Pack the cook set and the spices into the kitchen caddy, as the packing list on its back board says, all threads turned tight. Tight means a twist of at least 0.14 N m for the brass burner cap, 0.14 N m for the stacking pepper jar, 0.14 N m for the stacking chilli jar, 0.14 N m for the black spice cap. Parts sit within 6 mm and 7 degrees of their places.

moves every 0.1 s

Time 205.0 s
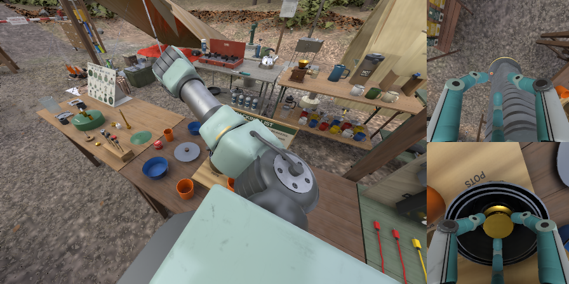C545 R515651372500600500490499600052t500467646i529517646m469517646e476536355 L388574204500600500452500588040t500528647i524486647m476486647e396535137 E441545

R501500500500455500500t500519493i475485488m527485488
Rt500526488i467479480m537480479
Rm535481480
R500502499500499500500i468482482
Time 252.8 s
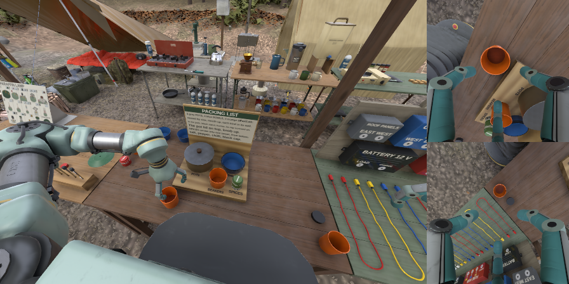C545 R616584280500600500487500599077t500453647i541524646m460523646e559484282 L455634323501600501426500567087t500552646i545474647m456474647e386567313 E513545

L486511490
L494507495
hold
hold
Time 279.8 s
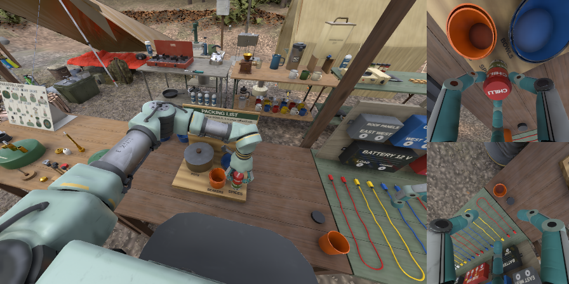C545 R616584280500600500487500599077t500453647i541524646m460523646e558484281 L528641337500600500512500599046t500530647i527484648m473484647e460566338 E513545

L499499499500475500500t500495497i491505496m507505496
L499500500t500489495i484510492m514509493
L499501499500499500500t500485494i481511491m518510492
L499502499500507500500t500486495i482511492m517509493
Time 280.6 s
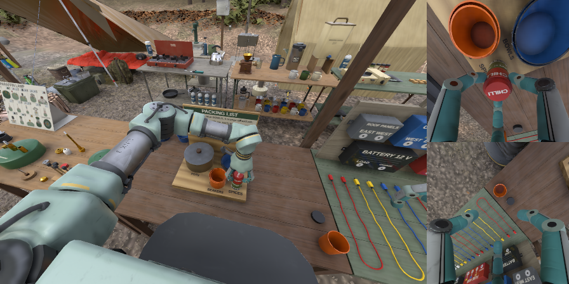C545 R616584280500600500487500599077t500453647i541524646m460523646e559484281 L528642337500600500523500597044t500529646i526484646m474485645e460565338 E513545

L499502499500568500500
L499502499500569500500
L499502499500569500500
L499502499499569500500
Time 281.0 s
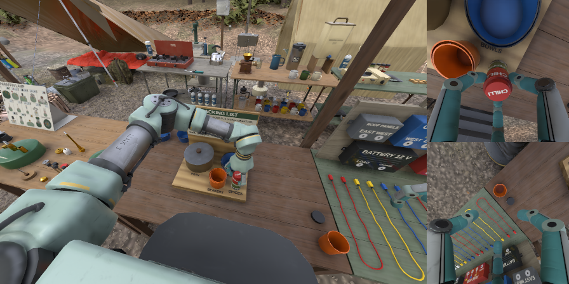C545 R616584280500600500487500599077t500453647i541524646m460523646e559484282 L528642337500600500585500552044t500529646i526484646m474485645e462560338 E513545

L499502499499569500500i483512492
L499502499499569500500
L499502499500569500500
L498502499500569500500
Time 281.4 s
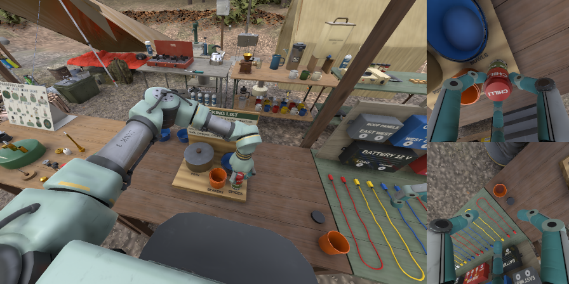C545 R616584280500600500487500599077t500453647i541524646m460523646e559484282 L528642337499600500597500475044t500530646i526485646m474485645e464555338 E513545

L498502499500570500500
L498502499499570500500i484512493m517508494
L499502499499569500500
L499502499499569500500
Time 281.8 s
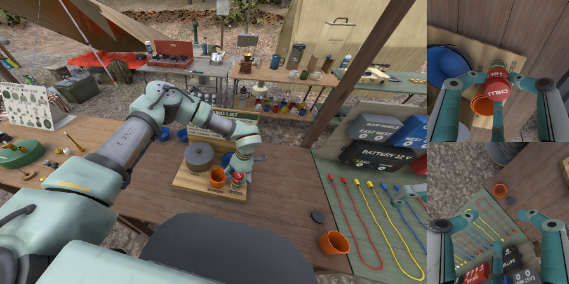C545 R616584280500600500487500599077t500453647i541524646m460523646e558484282 L528642337499600499548500412044t500530646i526485646m474485645e466551338 E513545

L499502499500569500500
L499502499500569500500
L498502499500569500500
L499502499499569500500
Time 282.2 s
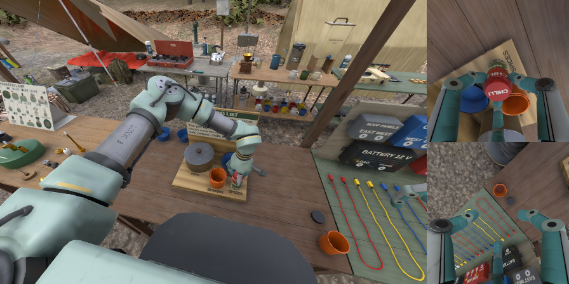C545 R616584280500600500487500599077t500453647i541524646m460523646e559484282 L528642337499600500471500404044t500530646i526485646m474485645e468548337 E513545

L499502500499566500500
L499502499500547500500
L499502499500526500500
hold
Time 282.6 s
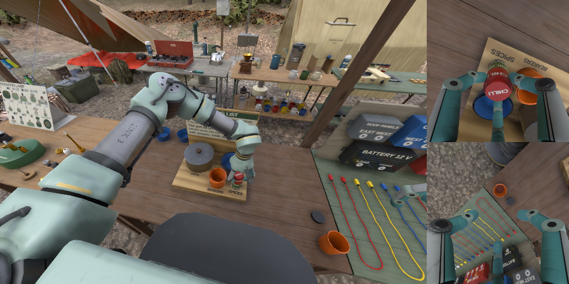C545 R616584280500600500487500599077t500453647i541524646m460523646e559484282 L528642337499600500422499437044t500530646i526485646m474485645e469546337 E513545

hold
hold
Li484513493m517507494
L499501499t500493498i492507497m509504497
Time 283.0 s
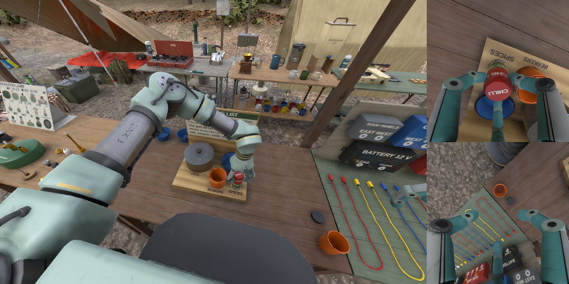C545 R616584280500600500487500599077t500453647i541524646m460523646e559484282 L528642337499600500421499439044t500530646i526485646m474485645e469546337 E513545

L499500499t500499500i499500500m500501500
L499499499t500501500i501499500m499500500
Lt500502500i502498500m498499500
L499498499t500503500i503498500m497498500
Lt500503500
L499497499500497499500
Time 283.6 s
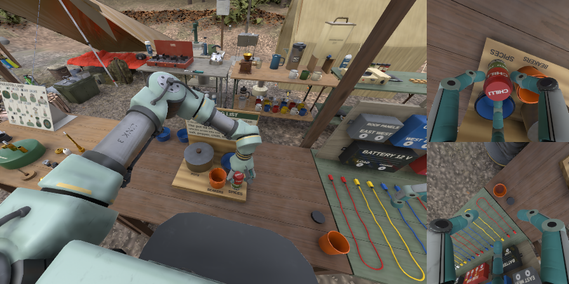C545 R616584280500600500487500599077t500453647i541524646m460523646e558484281 L528642337499600500421499439052t500534646i530483646m471483646e469546336 E513545

L499497499500490499500t500502500i501499500m498499500
L499498499500475500500i501499500
L499499499500457500500i501499501m498499501
L499499499501442500500
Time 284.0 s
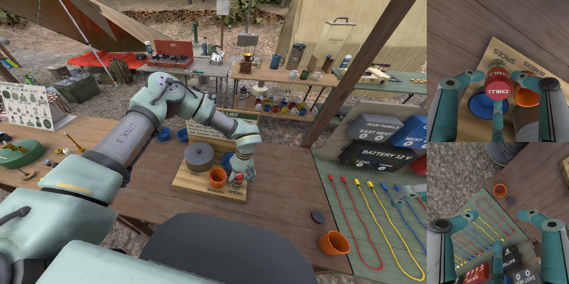C545 R616584280500600500487500599077t500453647i541524646m460523646e558484281 L528642337500600499438499421056t500536646i531482646m469482646e468546336 E513545

L499499499501434500500t500501500i501500500
L499499499500431500500
L498499499500431500500
L498498499500431500500
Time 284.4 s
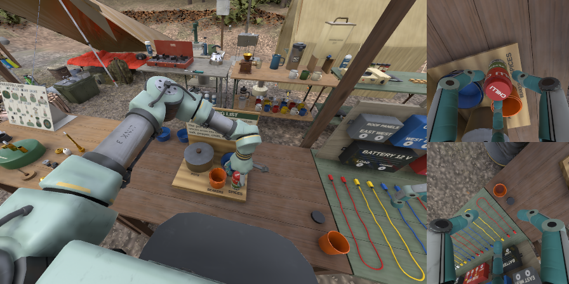C545 R616584280500600500487500599077t500453647i541524646m460523646e558484281 L528642337500600499502499400057t500537646i532482646m468482647e466549337 E513545

L499498499500431500500
L499499499500431500500
L499499499501430501500
L499499499501430501500
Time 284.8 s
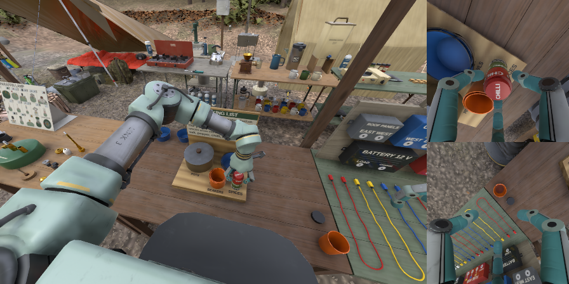C545 R616584280500600500487500599077t500453647i541524646m460523646e558484281 L528642337500600499581500441058t500537646i532482646m468482647e465552337 E513545

L499499499501430500500
L499499499500431500500
L499498499500431500500
L499499499500431500500e496518500
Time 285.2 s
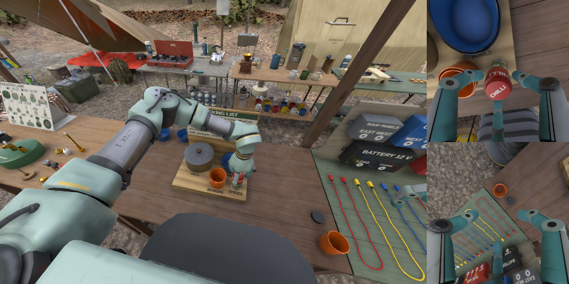C545 R616584280500600500487500599077t500453647i541524646m460523646e558484281 L528642337499600499598501519058t500537646i532482646m468482647e463556338 E513545

Re500502503 L499499499501431500500
L499499499501431500500
L499500499500430500500
L499498499500430500500t500492500i493504500m507504500
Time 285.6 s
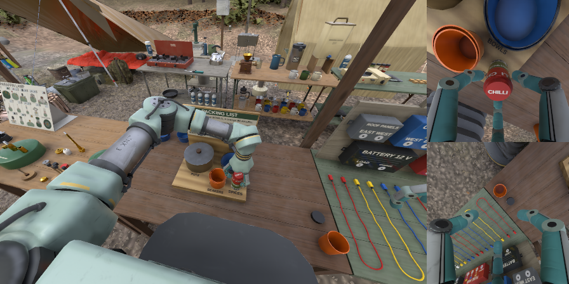C545 R616584279500600500487500599077t500453647i541524646m460523646e559484281 L528642337500600500553500585058t500537646i532482646m468482647e461562338 E513545

L499498499500431501500t500489500i490505500m511506500
L499499499501443501500t500489500i490505500
L499499499501465500500t500493498i490505497m510506496
L499500499t500483492i476514488m524514487
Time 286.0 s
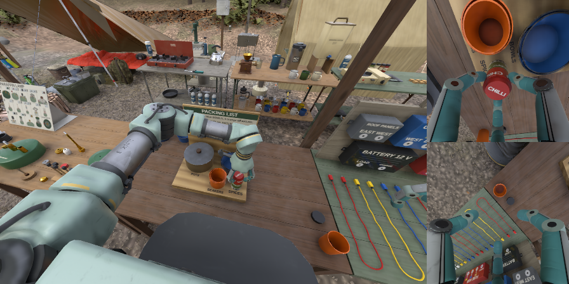C545 R616584280500600500487500599077t500453647i541524646m460523646e559484281 L528642337499600500491500600045t500530647i527484647m473484648e460567338 E513545

L499501499500496500500t500473486i465520477m535521477
L499501499500503500500t500472486i465520477m535520477
L499502499500510500500
L499503499500525500500i466519478
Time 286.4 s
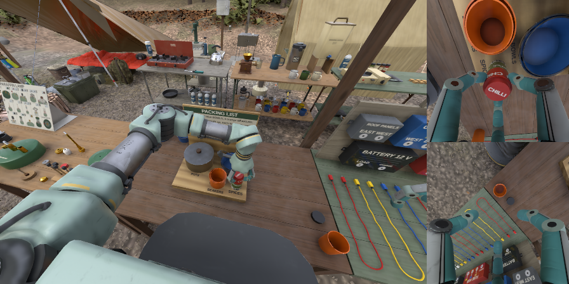C545 R616584280500600500487500599077t500453647i541524646m460523646e559484281 L528642337500600500488500599042t500528646i526485646m474486646e460567338 E513545

L499503499500543500500t500474487m535519478
L499503499499559500500
L499503499499567500500
L499502499499570500500
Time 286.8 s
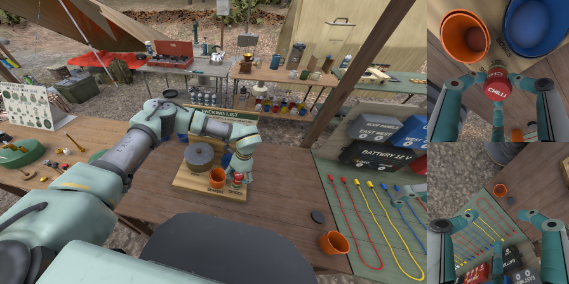C545 R616584280500600500487500599077t500453647i541524646m460523646e559484282 L528642337500600500535500594042t500528645i525485646m474486646e461563338 E513545

L499502499500570500500
L499502499500570500500
L499503499500570500500
L498503499500571500500
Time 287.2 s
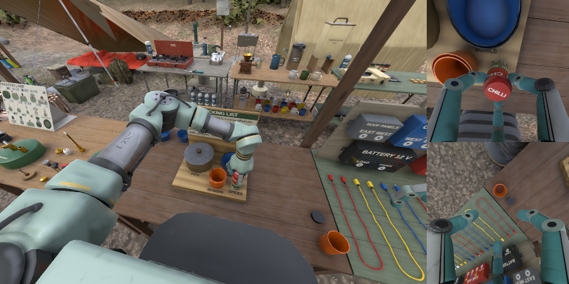C545 R616584280500600500487500599077t500453647i541524646m460523646e559484282 L528642337499600500592501539042t500528645i525485646m474486646e463558338 E513545

L498505499500571500500
L498506499499571500500
L498508499499570500500
L498510499499570500500
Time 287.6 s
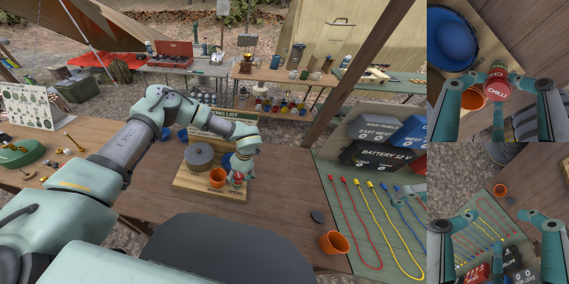C545 R616584280500600501487499599077t500453647i541524646m460523646e559484282 L529642337499600500591500459042t500528645i525485645m474486646e465554338 E513545

L498511499500571500500
L498512499500571500500
L498512499499571500500
L498511499499570500500
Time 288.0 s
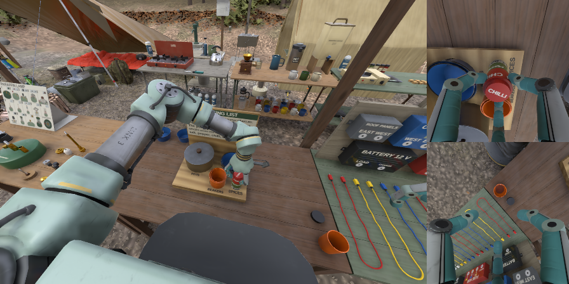C545 R616584280500600501487499599077t500453647i541524646m460523646e559484283 L529643338500600500522500402042t500528645i524485645m473487645e467550338 E513545

L498511500499570500500
L497511500499571500500
L497511499500571500500
L497511499500559500500
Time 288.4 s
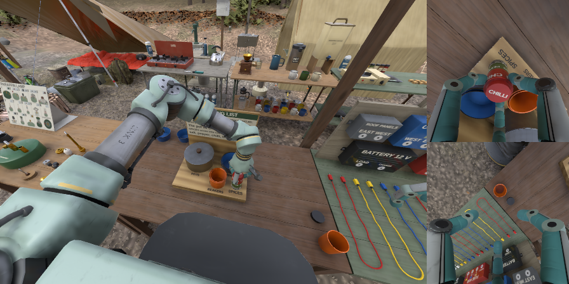C545 R616584280500600501487499599077t500453647i541524646m460523646e559485283 L529643338500600500444500417042t500529645i523484644m471488645e469548337 E513545

L497511499500537500500
hold
Li470521481
L498511500499503500500
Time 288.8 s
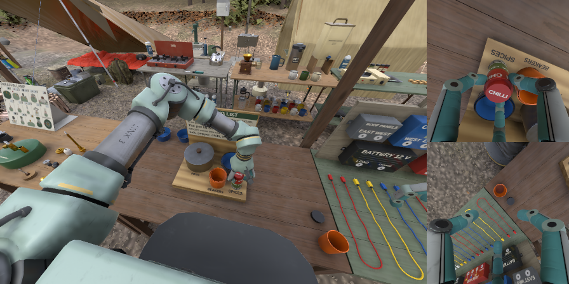C545 R616584280500600501487499599077t500453647i541524646m460523646e559485283 L529643338499600500422500438042t500529645i522484644m471489645e470547337 E513545

hold
hold
hold
L498505500
L498500500t500479491i476516487m529513486
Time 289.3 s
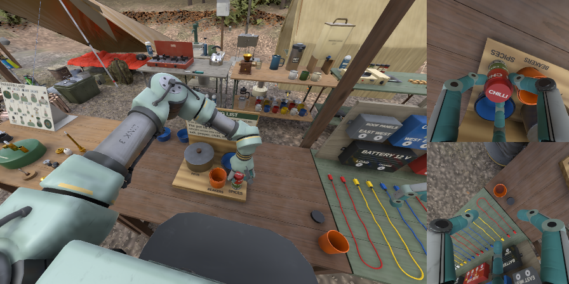C545 R616584280500600501487499599077t500453647i541524646m460523646e559485283 L529643338499600500421499438042t500529645i522484644m471489645e470546337 E513545

L498499500t500493498i491506497m511505497
Lt500501500i500499500m500500501
Lt500502500i501499500m499499500
Lt500502500i502499500m498499500
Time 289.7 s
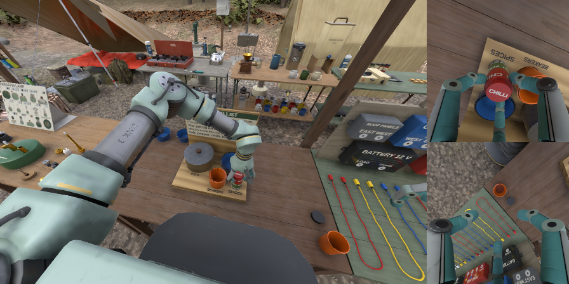C545 R616584280500600500487500599077t500453647i541524646m460523646e558484281 L528642337499600499421499439047t500531645i524483645m469488646e469546336 E513545

L498500499t500502500i502499500m498499500
hold
Lm499499500
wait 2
L499498499500499500500
